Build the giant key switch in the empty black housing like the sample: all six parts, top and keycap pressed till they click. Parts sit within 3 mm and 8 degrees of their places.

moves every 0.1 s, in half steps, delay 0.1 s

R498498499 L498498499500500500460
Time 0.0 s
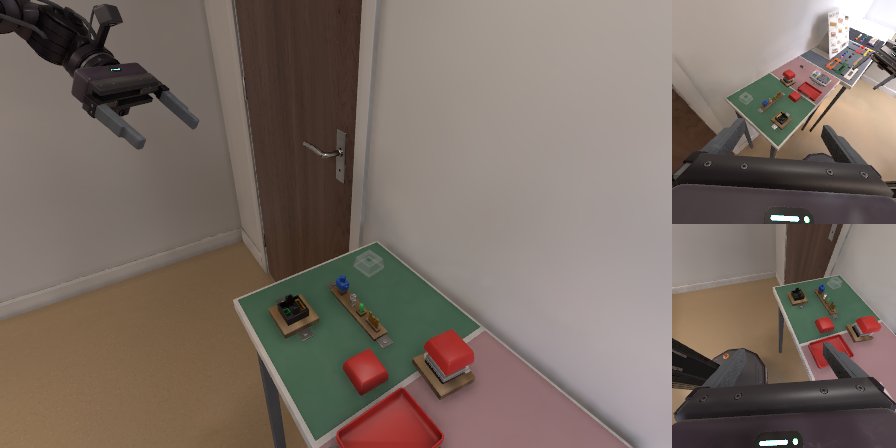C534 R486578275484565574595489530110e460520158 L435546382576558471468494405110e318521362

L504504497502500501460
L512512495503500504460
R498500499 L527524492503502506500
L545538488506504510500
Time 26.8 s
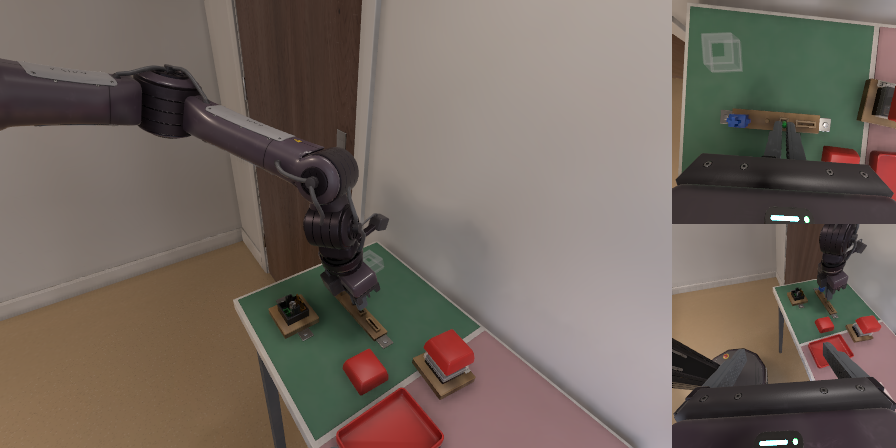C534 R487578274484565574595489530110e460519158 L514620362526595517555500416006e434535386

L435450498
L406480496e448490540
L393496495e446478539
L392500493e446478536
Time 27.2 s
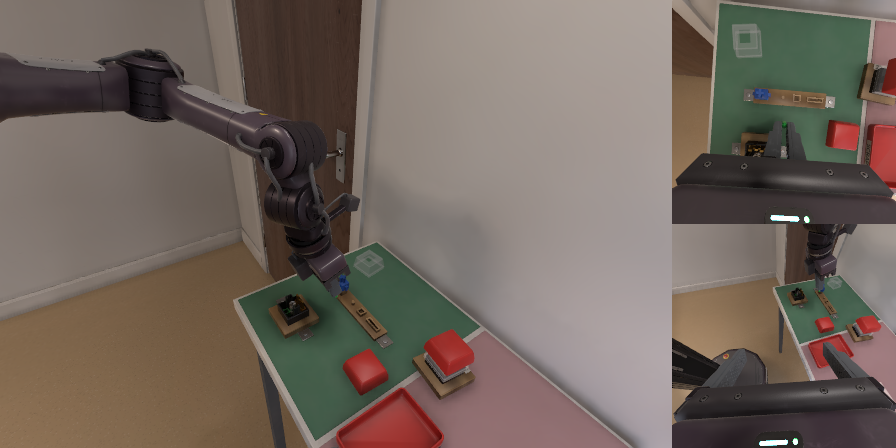C534 R487578274484565574595489530110e460519158 L499612361527595517555500416006e426531393

L399506492
L414514494
L447524496
L480526498
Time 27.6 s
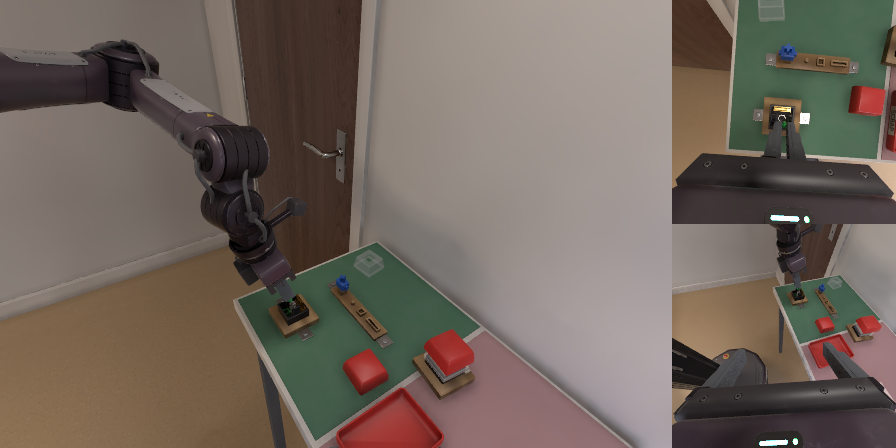C534 R486578274484565574595489530110e460520158 L479614359527595517555500416006e413529399

L496516500
hold
L498500499
hold
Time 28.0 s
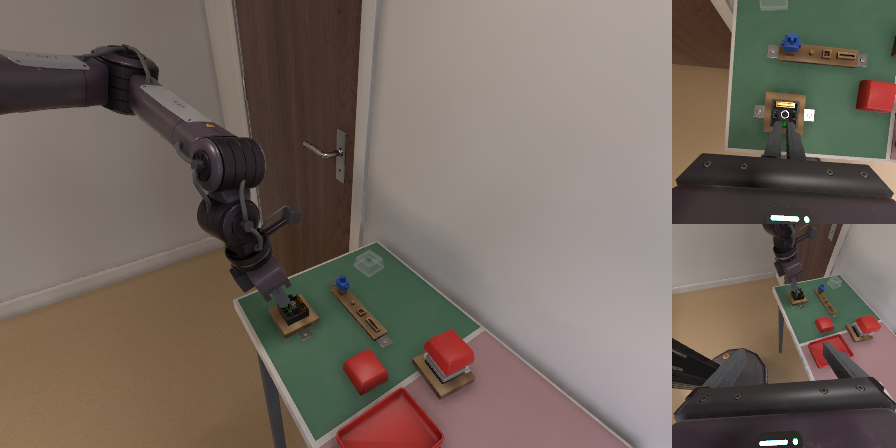C534 R487578275484565574595489530110e460520158 L478617359526595517555500416006e412530400

hold
L500506500
L500514500
L497518501
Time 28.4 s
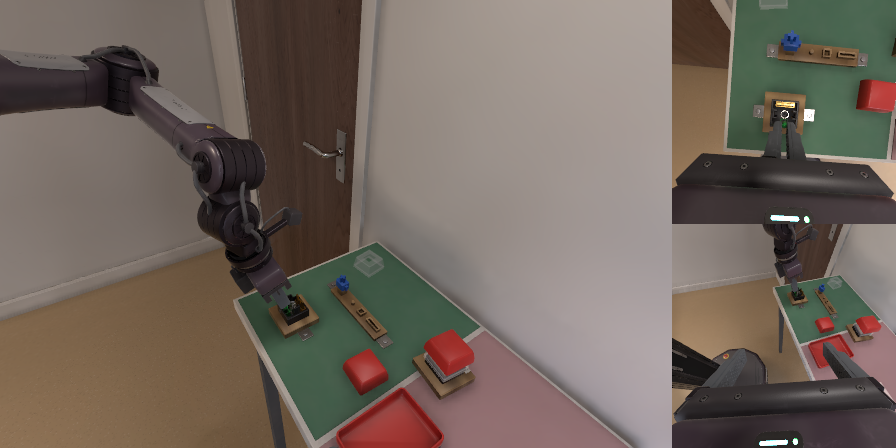C534 R487578274484565574595489530110e460520158 L478618359526595517555500416006e412530399

L497518501
L498516499
L498512499500502500510
L497506501500502500509
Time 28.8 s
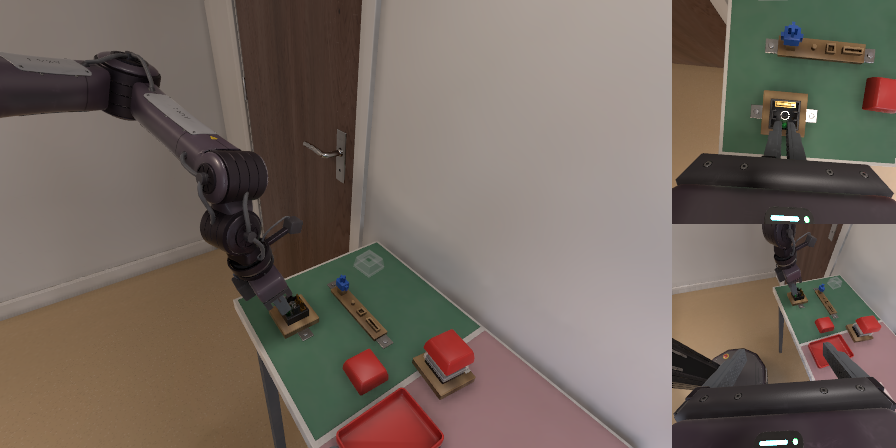C534 R487578275484565574595489530110e460520158 L478622359526595517554500416006e412532399

L497502501
hold
hold
hold
hold
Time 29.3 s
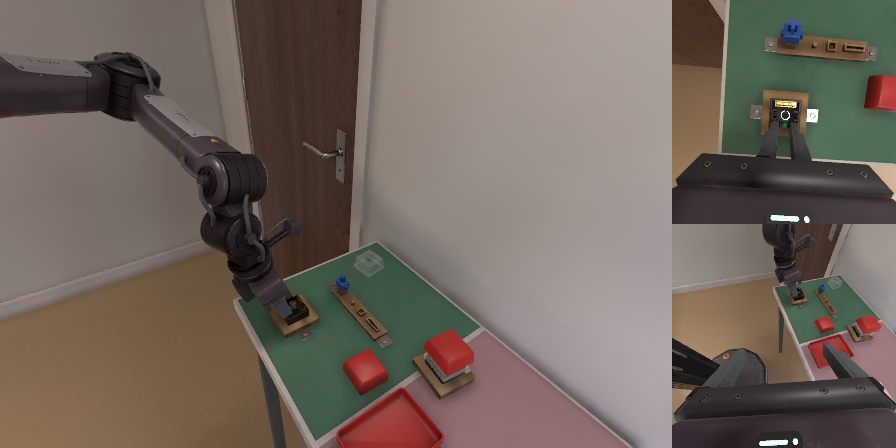C534 R487578275484565574595489530110e460520158 L478623359526595517554500416015e412533399

hold
L498488499
L500474500500500500509
L508454507
L521444516
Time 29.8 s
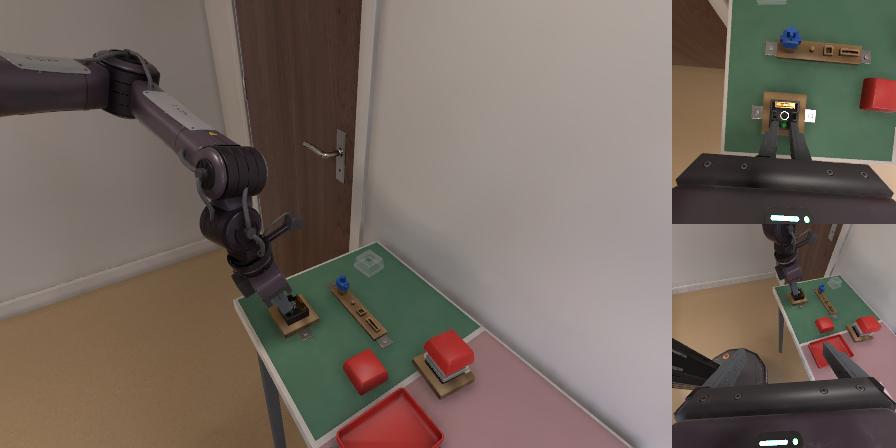C534 R487578275484565574595489530110e460520158 L479619359526595517554500416015e412532399

L547458531
L569482545
L581494552e532490488
L583498553
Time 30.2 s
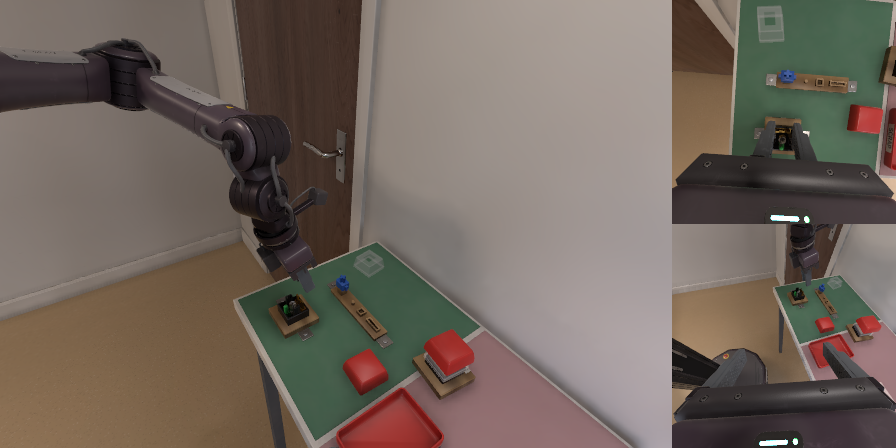C534 R486578274484565574595489530110e460520158 L491612367526595517554500416024e415528399

L575500546501498498500
L561504538
L537510525
L512516511
